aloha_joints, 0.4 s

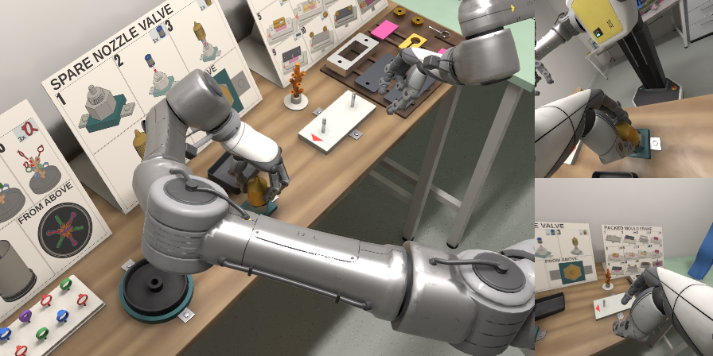R joints 80 40 -50 123 -128 102 -62, 534 15 1042, 18 43 -89, 93 -38 0, 19, tips 15 26 134, 17 76 135, 7 47 81, -10 44 71. L joints 84 67 -100 80 -41 82 62, 561 285 917, 0 2 -100, 69 73 1, 28, tips 15 -27 134, 27 -70 135, 8 -73 135, -11 -47 60. Torso joints 657. Camera -91 665 1887, 53 -33 -78, -53 -85 0
[1.471, 1.170, -1.747, 1.390, -0.715, 1.434, 1.090, 0.27, 0.015, -0.027, 0.134, 0.027, -0.070, 0.135, 0.008, -0.073, 0.135, -0.011, -0.047, 0.060, 1.389, 0.702, -0.880, 2.149, -2.232, 1.780, -1.085, 0.18, 0.015, 0.026, 0.134, 0.017, 0.076, 0.135, 0.007, 0.047, 0.081, -0.010, 0.044, 0.071, 0.657]

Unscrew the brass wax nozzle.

[1.462, 1.405, -1.799, 1.691, -0.669, 0.811, 1.778, 0.13, 0.020, -0.070, 0.116, 0.023, -0.052, 0.128, 0.006, -0.054, 0.126, -0.011, -0.047, 0.060, 1.389, 0.705, -0.878, 2.144, -2.229, 1.778, -1.089, 0.18, 0.014, 0.026, 0.134, 0.017, 0.076, 0.135, 0.007, 0.047, 0.080, -0.010, 0.044, 0.072, 0.656]
